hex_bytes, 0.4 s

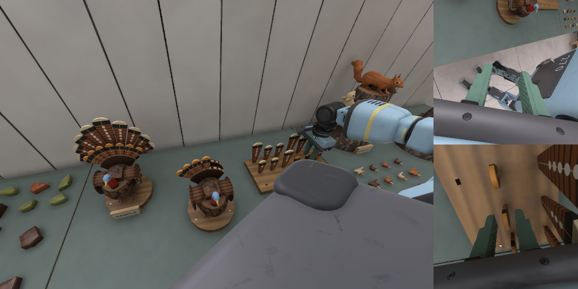R 399 509 505, 0 100 0, -27 0 96, 26. L -355 171 -60, 54 71 45, 84 -48 -24, 37. Base. Head -40 42. Camera 581, 0 66 75, 100 0 0

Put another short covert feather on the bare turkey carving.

7FF8008007FD80D7FFFFF800800800800800800A8C800800800800800
